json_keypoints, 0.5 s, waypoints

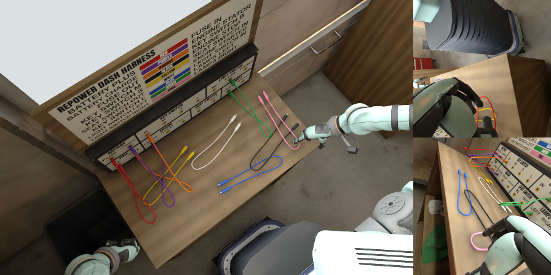R 356 -300 30, -11 13 -98, 74 67 1, 53, tips 13 -5 104, 13 84 106, 5 37 62. L 445 343 144, 60 3 -80, 52 74 42, 10, tips 14 -23 90, 14 -56 91, 5 -36 63. Base. Camera 302 155 1075, 25 -18 -95, -59 -81 0
{"right": {"points": [370.2, -315.9, 147.8, 329.5, -324.5, 29.5, 383.4, -275.2, 29.9], "thumb": [12.9, -5.5, 104.0], "index": [12.6, 83.7, 105.5], "middle": [5.3, 36.7, 62.2]}, "left": {"points": [372.8, 339.3, 239.9, 452.9, 354.1, 150.5, 436.9, 331.5, 137.7], "thumb": [14.3, -23.0, 90.3], "index": [14.4, -55.6, 91.2], "middle": [5.3, -36.4, 62.7]}, "base": [0.0, 0.0, 0.000]}

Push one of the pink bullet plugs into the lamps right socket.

{"right": {"points": [372.0, -314.0, 178.8, 331.3, -322.7, 60.4, 385.0, -273.2, 60.9], "thumb": [12.8, -4.0, 104.5], "index": [12.5, 83.7, 105.7], "middle": [5.3, 36.1, 61.5]}, "left": {"points": [372.6, 339.5, 239.8, 452.8, 354.2, 150.5, 436.9, 331.7, 137.7], "thumb": [14.1, -23.3, 90.1], "index": [13.9, -55.6, 91.2], "middle": [5.0, -36.6, 62.6]}, "base": [0.1, 0.0, 0.000]}
